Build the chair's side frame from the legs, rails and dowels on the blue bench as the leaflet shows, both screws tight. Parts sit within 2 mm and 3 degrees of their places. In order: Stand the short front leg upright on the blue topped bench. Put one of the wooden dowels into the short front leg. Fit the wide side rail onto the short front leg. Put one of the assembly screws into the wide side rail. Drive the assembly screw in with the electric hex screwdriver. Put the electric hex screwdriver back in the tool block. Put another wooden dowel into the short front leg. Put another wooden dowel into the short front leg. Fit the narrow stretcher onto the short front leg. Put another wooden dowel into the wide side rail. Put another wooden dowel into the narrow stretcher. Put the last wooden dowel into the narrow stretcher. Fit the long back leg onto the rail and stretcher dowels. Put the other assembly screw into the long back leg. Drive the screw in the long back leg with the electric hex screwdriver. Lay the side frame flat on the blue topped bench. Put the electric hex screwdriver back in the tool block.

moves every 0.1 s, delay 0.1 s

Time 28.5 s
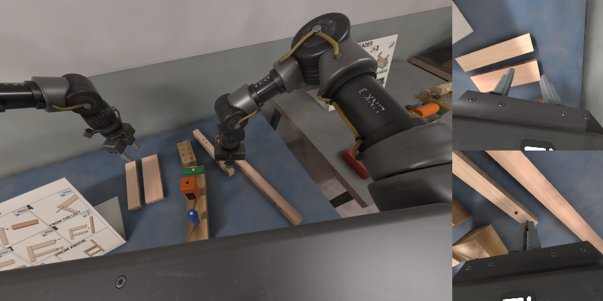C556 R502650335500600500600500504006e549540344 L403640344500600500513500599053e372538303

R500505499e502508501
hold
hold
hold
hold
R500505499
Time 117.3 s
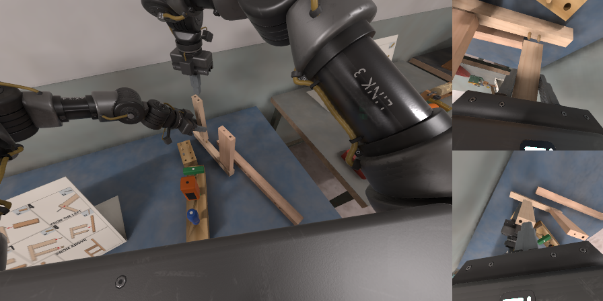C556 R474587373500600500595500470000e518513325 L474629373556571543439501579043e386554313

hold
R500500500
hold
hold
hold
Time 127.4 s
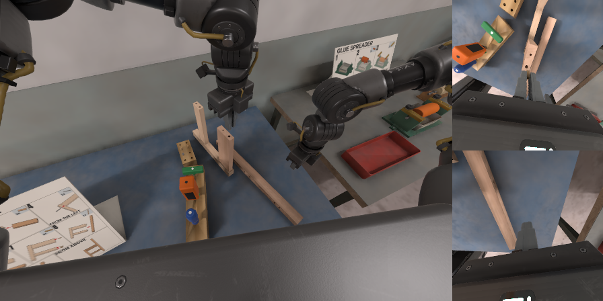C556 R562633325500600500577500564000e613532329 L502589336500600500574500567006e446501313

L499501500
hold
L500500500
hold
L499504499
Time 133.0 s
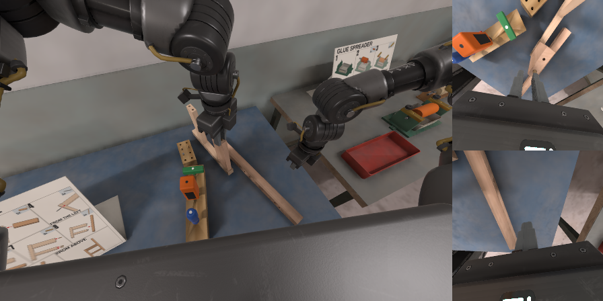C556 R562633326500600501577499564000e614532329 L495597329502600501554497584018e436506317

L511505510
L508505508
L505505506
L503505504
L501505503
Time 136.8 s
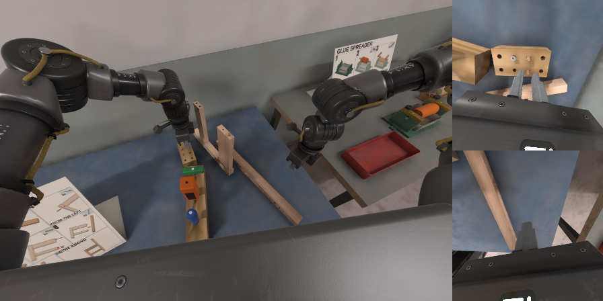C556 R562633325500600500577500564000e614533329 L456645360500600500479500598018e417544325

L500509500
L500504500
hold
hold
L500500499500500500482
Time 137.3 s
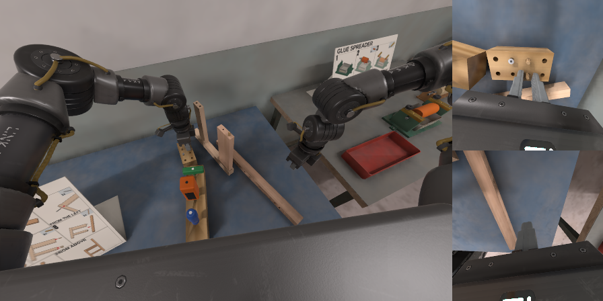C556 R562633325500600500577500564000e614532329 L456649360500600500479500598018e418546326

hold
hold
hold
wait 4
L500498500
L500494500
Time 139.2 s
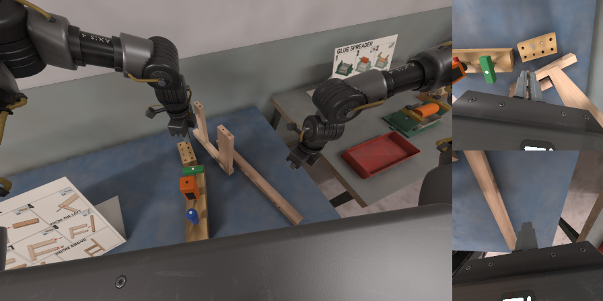C556 R562633325500600500577500564000e614532329 L464617347500600500516500599006e415520320

L521444520500527500500
L519451534500527500500e537469489
L515462547500526500500e545480493
L511475553500525500500e549495498
L506490546501520500500e540506502
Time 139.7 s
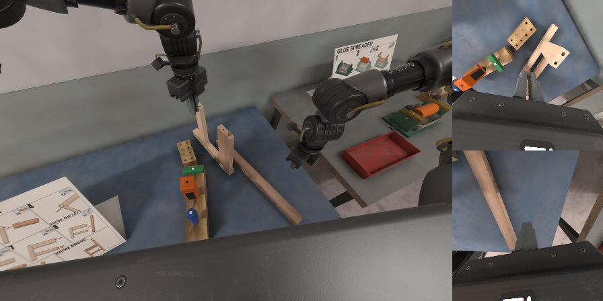C556 R562633325500600500577499564000e614532329 L473590358500600499559501581006e431503315

L502501532501513500500
L500506516501506500500
L499506506
L499504501
hold
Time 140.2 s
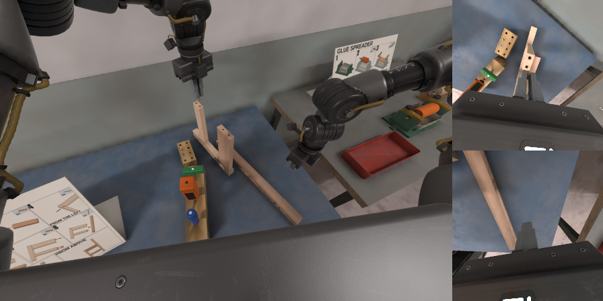C556 R562633325500600500577500564000e614532329 L475589372500600500574500567006e444506316

hold
hold
L499506498
L499512497
L499515497
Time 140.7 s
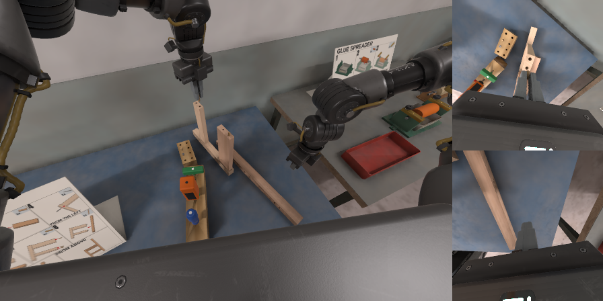C556 R562633325500600500577500564000e614532329 L475591372500600500574500567006e443507317

L500513499
L500511499
L500508500
L500505500
hold
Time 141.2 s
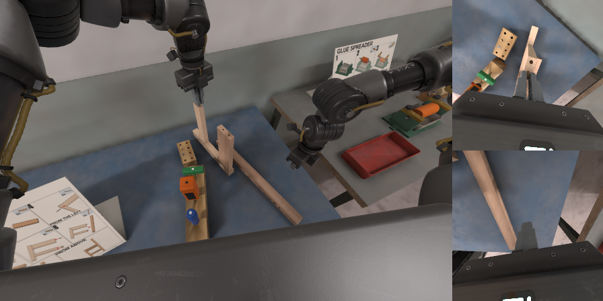C556 R562633325500600500577500564000e614533329 L475596371500600500574500567006e441510318

hold
hold
L499506500
L499509499
L499512499
L500514500
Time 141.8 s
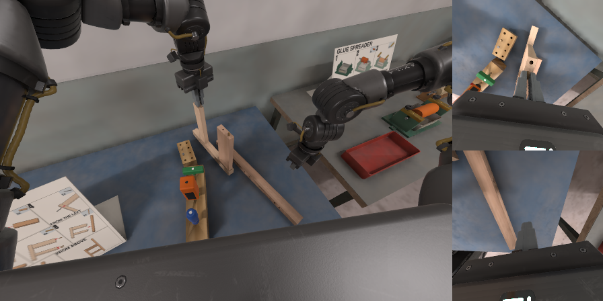C556 R562633326500600500577500564000e614533329 L475597372500600500574500567006e441511319

L500515500
L500516500
L499516500
L499516500
hold
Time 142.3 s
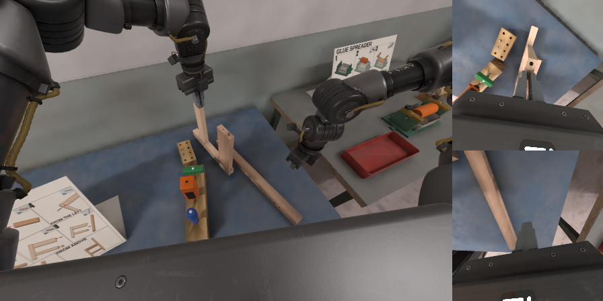C556 R562633326500600501577499564000e614533330 L475599372500600501574499567006e441512320

hold
hold
L500507499
L500502499499501500510
L500500499499501500509
L500500499499500500500
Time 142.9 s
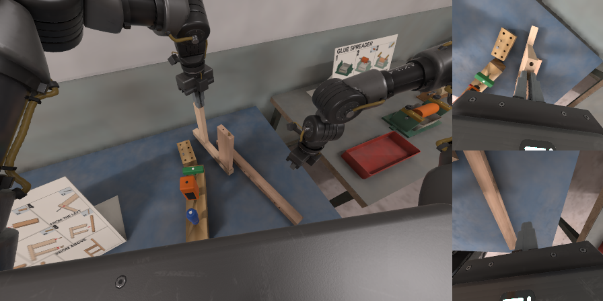C556 R562633325500600500577500564000e614532329 L475599371500600501574500567006e441512319

hold
hold
L499497500
L499493500
L499484500
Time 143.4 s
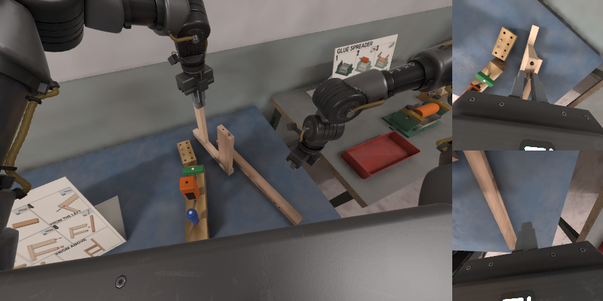C556 R562633325500600500577500564000e614532329 L475599371500600500574500567015e441512319

L497479498500500500503
L489488493
L478505487
L469530483
L465549482e456517506
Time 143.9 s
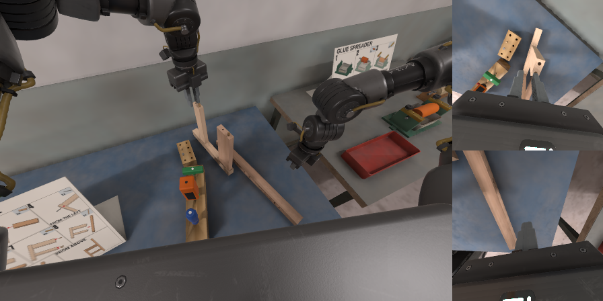C556 R562633326500600500577500564000e613532329 L469595368500600500574500567018e435507318

L466560482e460527508
L470562482
L474564483e467544509
L477563486
L482556489500500499500
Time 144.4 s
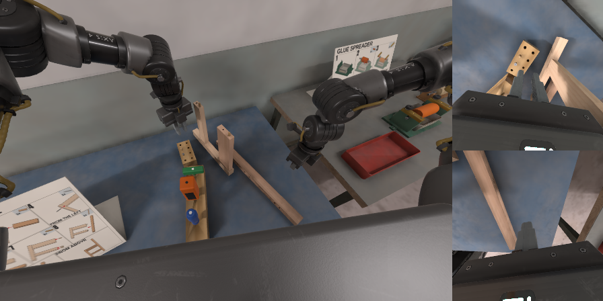C556 R562633325500600500577500564000e614532329 L454626359500600500574500567018e417522321

L487545493e485539504
L493528496e489528502
L497514498e496515501
Le499503500
hold
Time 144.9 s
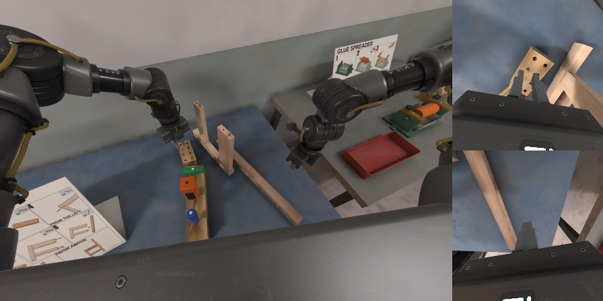C556 R562633325500600500577500564000e614532329 L449642357501600500574500567018e410538323

hold
hold
L500504500
L501508500
L501513499
L501515499
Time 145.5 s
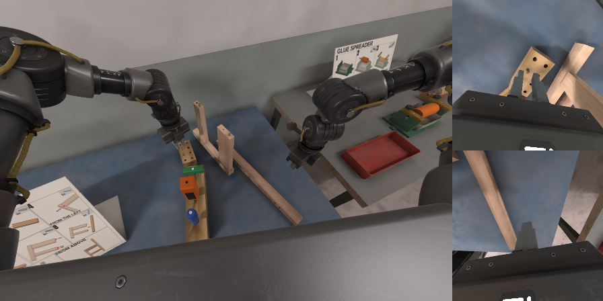C556 R562633325500600500577500564000e614532329 L449644357501600500574500567018e410539323

L500514499
L500511500
hold
hold
hold
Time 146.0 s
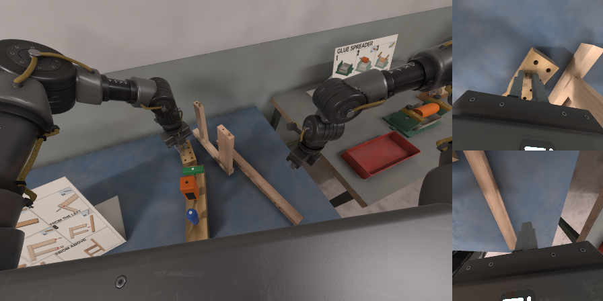C556 R562633325500600500577500564000e614532329 L449649356501600500574500567018e411544324

L500500500500500500482
hold
hold
hold
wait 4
R493498499500500500540 L500498499
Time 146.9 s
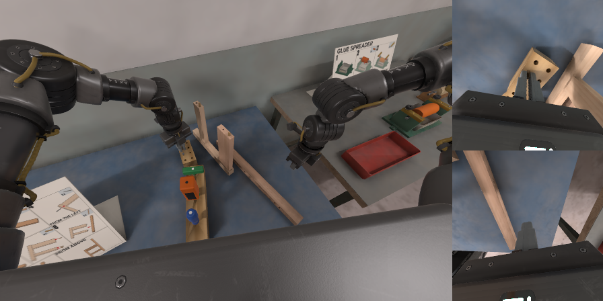C556 R562633325500600500577500564000e614532329 L449649357500600500574500567006e411544324

R483499499500500500540 L500495499
R464506497500500500540 L500488500
R450517496499500500540 L500480501
R445532495499499500535e434525531 L501470502
R452542495 L503462504
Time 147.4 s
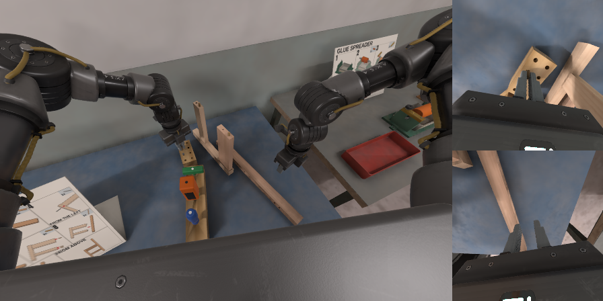C556 R549636324500600500577500564033e599534337 L449645357501600500574500567006e410540324

R467538496 L509450508
R483526498 L514444512
R494512499 L519439516500500501500
L521439517
R500500500 L522440519e533465494
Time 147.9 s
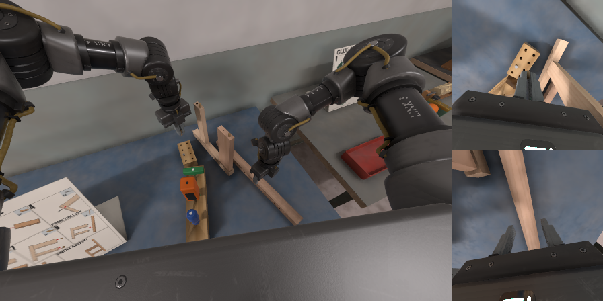C556 R535652323501600499577500564054e581548343 L454621361500600500574500567006e414525322

L523443521e539468493
L525447524
L527452525
L523469521
L517486515
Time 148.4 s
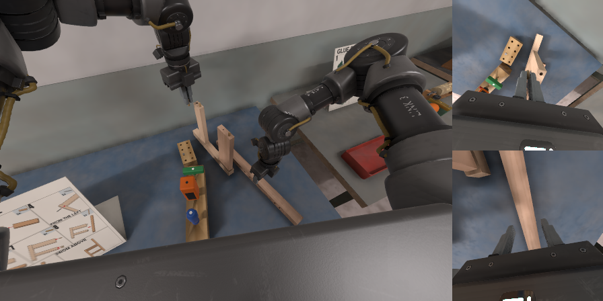C556 R535651323500600500577500564054e581548344 L466593372500600500574500567006e434511319

L508500508
L501504503
L499504500
hold
hold
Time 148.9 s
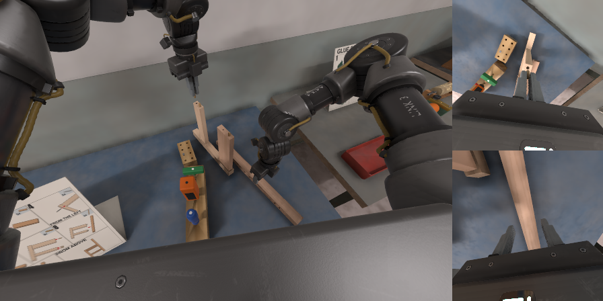C556 R535651323500600500577500564054e581548343 L471590376500600500574500567006e443512319

hold
hold
L500505500
L501511500
L501514499
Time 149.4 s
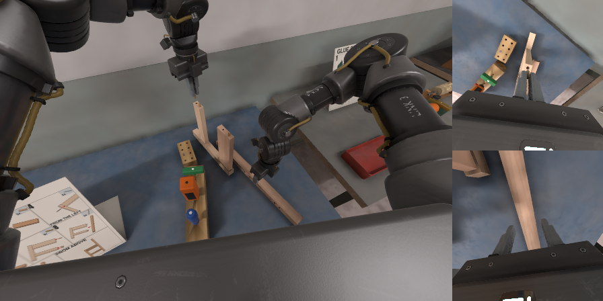C556 R535651323500600500577500564054e581548343 L471591376500600500574500567006e443512319

L501512499
L500511500
L500509500
hold
L500502500
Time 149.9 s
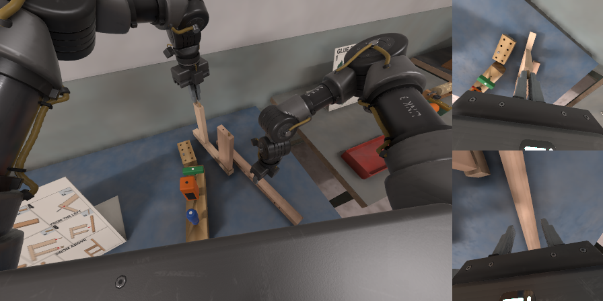C556 R535651323500600500577500564054e581548343 L471597376500600500574500567006e442516321

hold
hold
L500506500
L500509500
L500512500
L500513500
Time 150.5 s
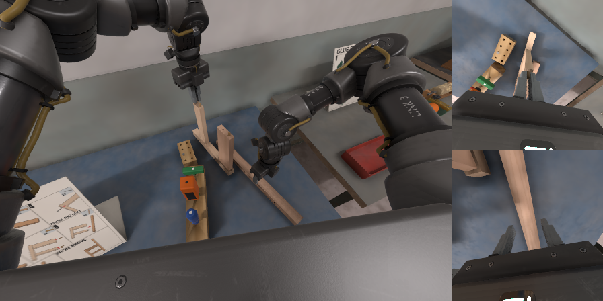C556 R534651323500600500577500564054e581548344 L471598376500600500574500567006e442516321

L500515500
L500516500
L500516500
L500515500
L500515500
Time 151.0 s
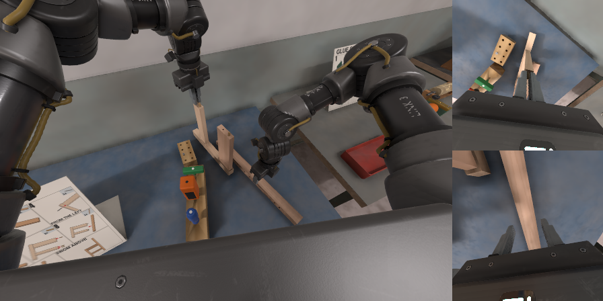C556 R534651323500600500577500564054e581548344 L471599377500600501574499567006e441517322

hold
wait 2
L500507500
L500501500499501500510
L500500500499501500509
L500499500
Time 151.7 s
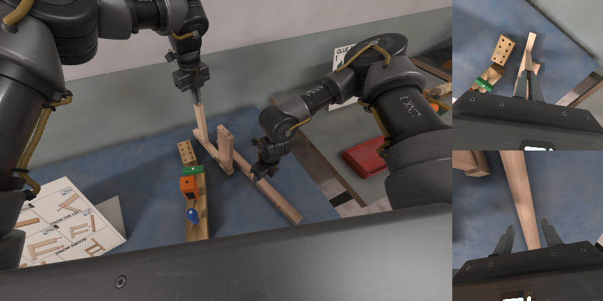C556 R535651323500600500577500564054e581548344 L471599376500600501574500567009e441517321

hold
hold
hold
hold
L500498500
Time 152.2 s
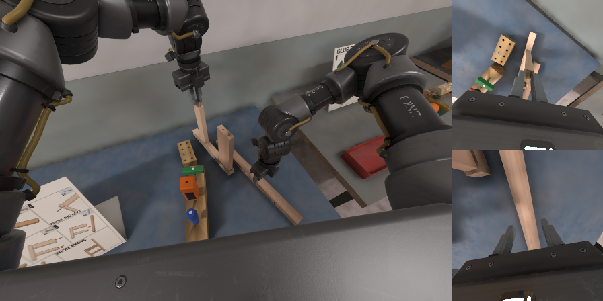C556 R535651323500600500577500564054e581548344 L471599376500600500575500567015e441517321

L500494500
L500485500
L499477499500502500500
L493469497500509500500
L485463494500520500500
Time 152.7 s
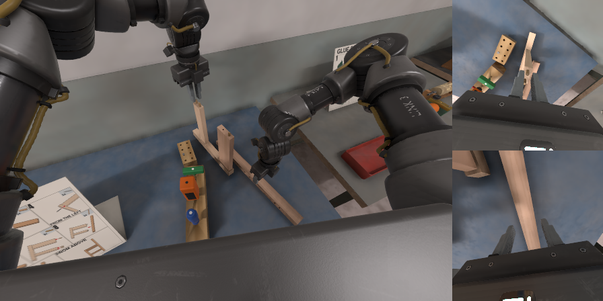C556 R535651323500600500577500564054e581548343 L471594376500600500575500566015e442514320

L471461490500533500500
L460465486499542500500
L452476483499546500500
L452489483499545500485e455482485
L464499487500534500500e463494492
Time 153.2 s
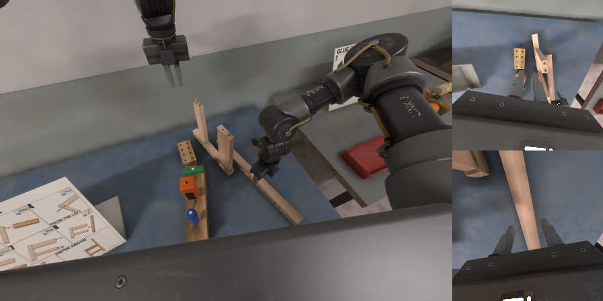C556 R534651323500600500577500564054e581548344 L456577371500600500599500515015e430498312

L478504493499521500500
L491503497499510500500
hold
hold
L500500500
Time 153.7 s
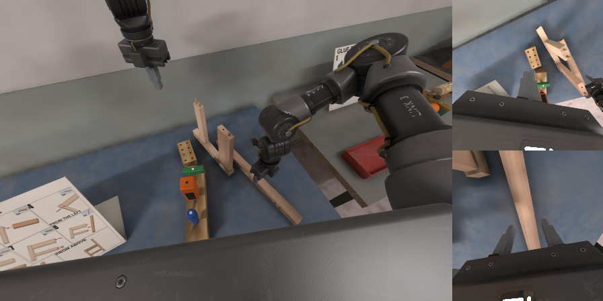C556 R535651323500600499577500564054e581548343 L446577367500600499598500480000e420496309

hold
hold
hold
hold
hold
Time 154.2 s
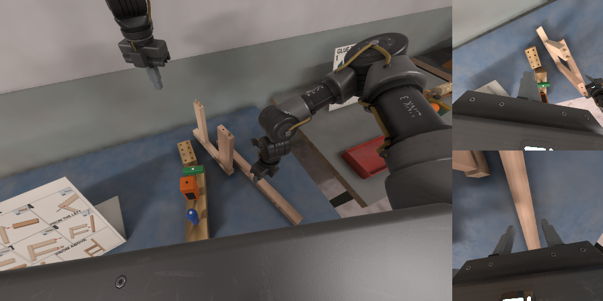C556 R535651323500600500577500564054e581548343 L446578367500600499598500480000e420496309

R500507499
R501515499500501500500
R502523498
R502526498501501500500
R502524499
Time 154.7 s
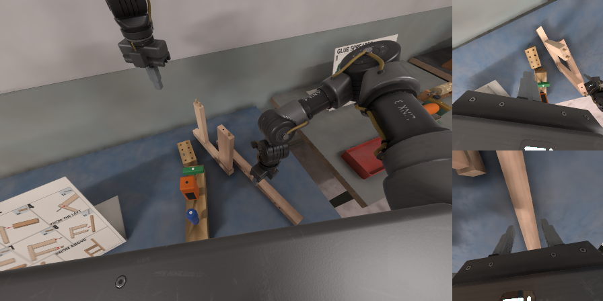C556 R535656323500600499577500563054e581553343 L446578367500600499598500480000e420496309

R500517500
R500509500
hold
hold
R500499500500500500460
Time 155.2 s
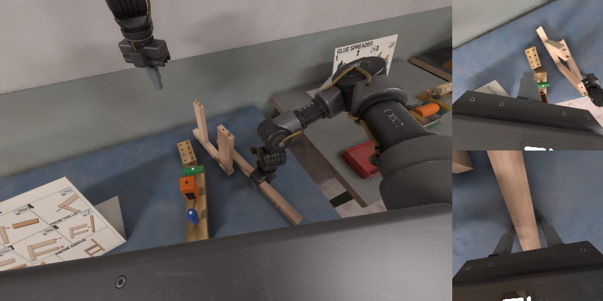C556 R535663322500600500578500563054e581559343 L446578367500600499598500480000e420496309

R500499500500500500460
R500500500500500500460
R500500500500500500460
R500500500500500500490
R500500500500500500490
R500500500500500500490
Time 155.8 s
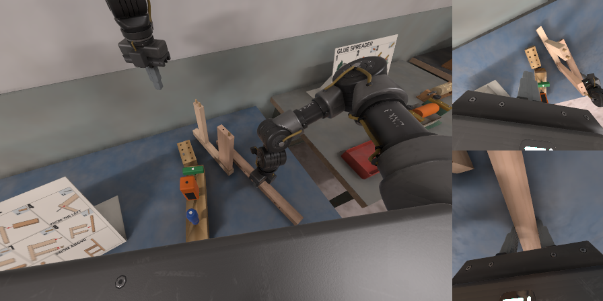C556 R535663322500600500578500563035e581559343 L446578367500600499598500480000e420496309

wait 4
R500496500
R500490500500501500500
R498479500498504501500e504479502
R497469500496509503500
R495463500493518506500
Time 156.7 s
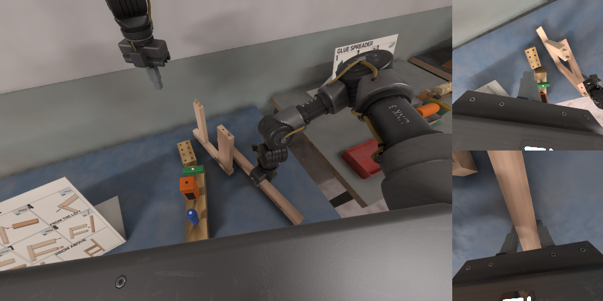C556 R535658322500600498580502560035e582556343 L446578367500600499598500480000e420496309

R493463501490526509500
R492464502488531510500
R491464503487532510500
R491464503485531508500
R489464503483531507500e530486487
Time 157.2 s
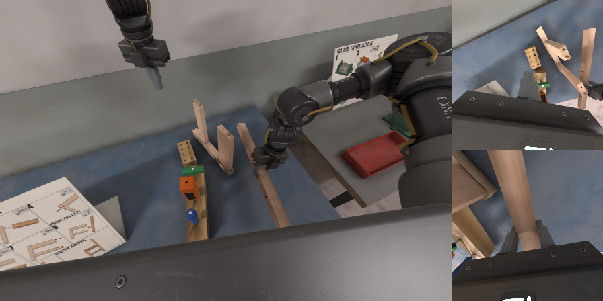C556 R531640323481597483597522513035e597545339 L446578367500600499598500480000e420496309

R489464503482531506500
R488464504481530505500
R488464505479529504500
R488465506478527502500
R487465507477527501500
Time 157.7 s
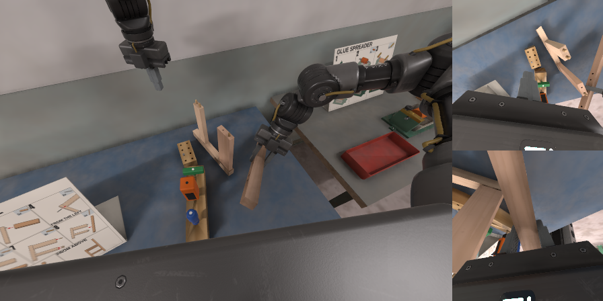C556 R526623325459585466586522453035e610542333 L446578367500600499598500480000e419496310

R486465507476526500500
R485465508474525500500
R484466509473523499500
R483467510472522498500
R482468511471520497500e497507502
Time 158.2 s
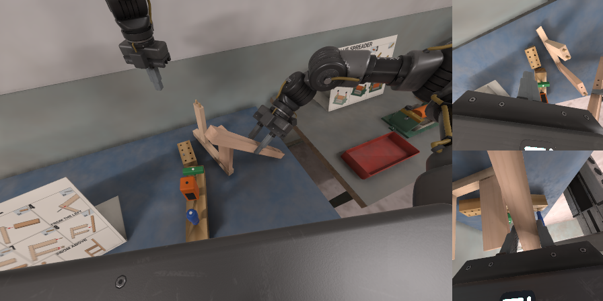C556 R518605329442566453555490417035e614543330 L446578367500600499598500480000e419496310

R480470512470519497500e495509503
R479471513469517496500
R478473514468515495500
R477475516468514495500
R476478517467513494500
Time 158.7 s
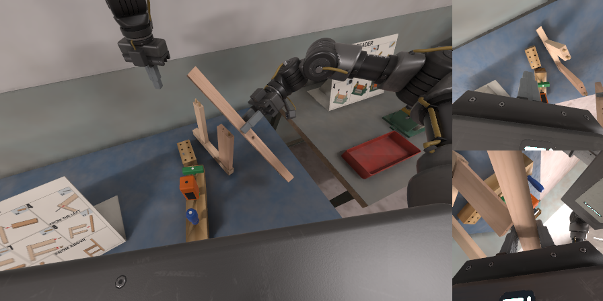C556 R508590336430542443526440424035e611548332 L446577367500600499598500480000e420496309

R475481519466511494500
R473486519465509494500
R472491520465507493500
R473497520466505493500
R476502519468504494500
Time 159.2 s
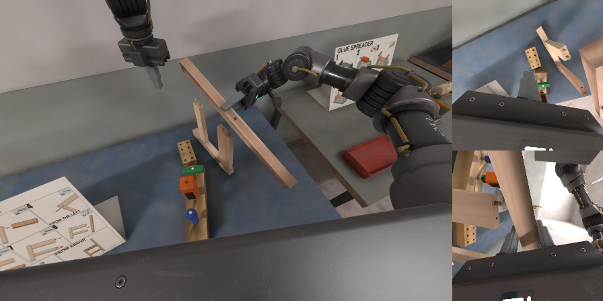C556 R495582346423515438506405470035e599562337 L446577367500600499598500480000e420496309

R482508513476503495500
R489511507485501497500 L501499499
R495510503 L506495500
R499506500 L514490502
R500502499500501500500 L530485506
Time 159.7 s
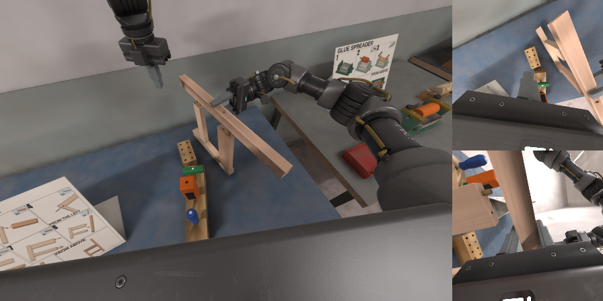C556 R488587351422500437500400500035e587571339 L447576367500600499598500480000e421495309

L546485509501501500500
R501500500499500500500 L556495511
L556508511
R500499500 L540514508
L522513505
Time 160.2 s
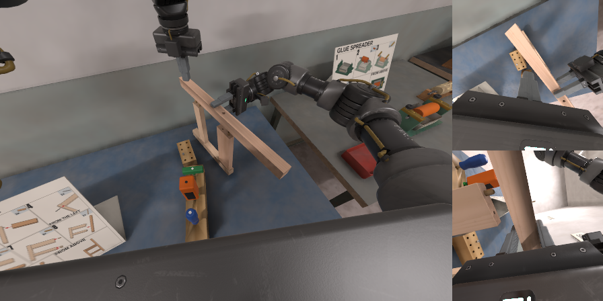C556 R488587351422500438500400500035e587572339 L470574372500600500598500479000e441498312

L508507502
hold
hold
hold
hold
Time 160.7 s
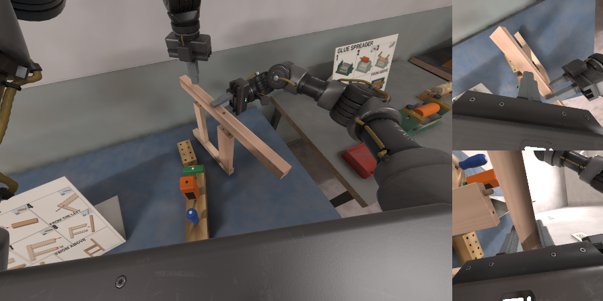C556 R488587351422500438500400500035e587572339 L474577373500600500598500479000e447502313

R498504498499501500500 L498509498
R497508496 L497518496
R497509496499501500500 L498521496
R499507499 L499517499
R500506500 L501513499
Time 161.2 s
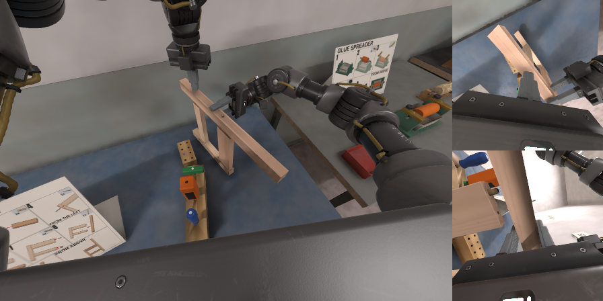C556 R488590350421500439500400501035e588574338 L473583372500600500598500479000e444504315

R501505500 L501510499
R500504499 L500508499
R499503499 L499507500
R499503499 L499504500
hold
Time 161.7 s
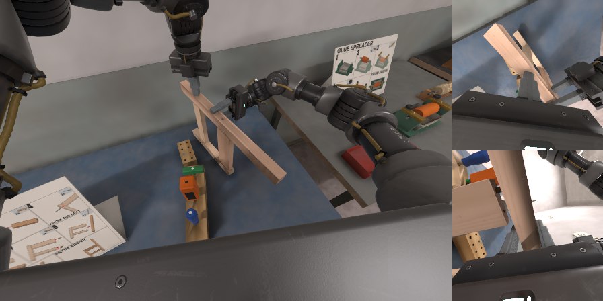C556 R488592350421500439501400500035e587575339 L474587372500600500598500479000e442506317

hold
R500505499499500499500 L500506500
R500509499 L500510500
R500511499499500498500 L500513500
R500513499500500498500 L500516500
R500516500 L500518501
